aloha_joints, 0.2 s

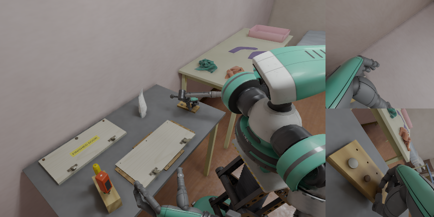R joints -35 44 37 86 19 -103 98, 75 -672 17, -25 15 -96, -68 -73 6, 4, tips 18 32 106, 18 59 108, 6 43 72, -10 40 65, -21 39 58. L joints 25 26 13 121 79 -61 69, 488 173 507, 14 -99 8, -99 -14 1, 96, tips 15 12 123, 21 -106 124, 4 -106 125, -13 -107 122, -28 -104 102. Torso joints 334. Base. Camera 530 468 970, -15 -77 -61, -98 21 -3
[0.428, 0.445, 0.220, 2.110, 1.380, -1.061, 1.196, 1.00, 0.015, 0.012, 0.123, 0.021, -0.106, 0.124, 0.004, -0.106, 0.125, -0.013, -0.107, 0.122, -0.028, -0.104, 0.102, -0.614, 0.762, 0.646, 1.496, 0.329, -1.789, 1.709, 0.04, 0.018, 0.032, 0.106, 0.018, 0.059, 0.108, 0.006, 0.043, 0.072, -0.010, 0.040, 0.065, -0.021, 0.039, 0.058, 0.334, 0.000, 0.000, 0.000]

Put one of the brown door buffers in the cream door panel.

[0.428, 0.446, 0.220, 2.110, 1.381, -1.062, 1.196, 1.00, 0.015, 0.012, 0.123, 0.021, -0.106, 0.124, 0.004, -0.106, 0.125, -0.013, -0.107, 0.122, -0.028, -0.104, 0.102, -0.643, 0.760, 0.680, 1.547, 0.333, -1.815, 1.692, 0.01, 0.017, 0.034, 0.105, 0.018, 0.057, 0.107, 0.006, 0.043, 0.069, -0.010, 0.040, 0.062, -0.021, 0.039, 0.056, 0.334, 0.000, 0.000, 0.000]
